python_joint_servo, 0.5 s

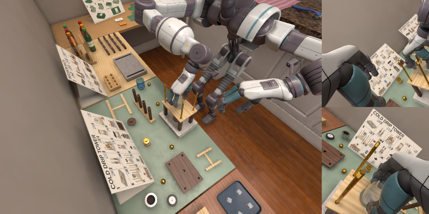R joints 132 8 -94 104 63 -90 96, 664 218 222, 0 -3 -100, 100 0 0, 43, tips 21 25 153, 34 88 154, 10 89 154. L joints 82 94 -32 112 116 -52 -18, 630 454 394, 28 -20 -94, -77 54 -34, 56, tips 22 -20 153, 30 -95 155, 6 -96 155. Torso joints 389. Base. Camera 1012 570 861, -31 -48 -82, -81 59 -4
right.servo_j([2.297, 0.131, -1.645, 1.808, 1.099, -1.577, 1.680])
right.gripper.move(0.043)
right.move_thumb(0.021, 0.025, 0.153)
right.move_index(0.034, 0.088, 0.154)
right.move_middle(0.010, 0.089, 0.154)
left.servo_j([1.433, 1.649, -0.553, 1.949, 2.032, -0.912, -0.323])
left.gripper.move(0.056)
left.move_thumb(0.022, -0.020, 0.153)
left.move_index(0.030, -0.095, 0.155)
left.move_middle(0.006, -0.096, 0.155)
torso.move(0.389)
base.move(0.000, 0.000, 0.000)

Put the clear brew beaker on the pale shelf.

right.servo_j([2.295, 0.132, -1.647, 1.809, 1.097, -1.576, 1.682])
right.gripper.move(0.054)
right.move_thumb(0.021, 0.018, 0.153)
right.move_index(0.034, 0.095, 0.154)
right.move_middle(0.009, 0.096, 0.154)
